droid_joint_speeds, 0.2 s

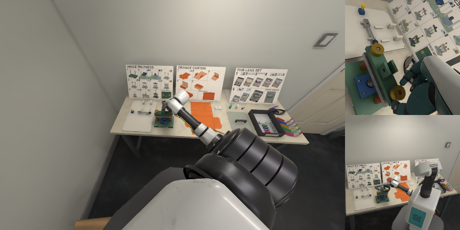R joints 5 31 101 22 -68 15, 469 -404 134, -1 -1 -100, 99 -15 -1, 19, tips 14 23 124, 15 70 125, 6 44 71, -10 39 63, -21 39 57. Torso joints 454. Base. Head -41 51. Camera 47 -56 763, 47 -41 -78, -66 -75 0

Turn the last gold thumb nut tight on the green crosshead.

[-0.01, 0.05, 0.00, 0.14, 0.04, -0.15, 0.89, 0.002, 0.015, 0.000, 0.000, -0.010, 0.000, -0.001, -0.001, 0.007, 0.000, 0.003, 0.005, -0.001, 0.001, 0.005, 0.000, 0.000, 0.000, 0.00, 0.00, 0.00]
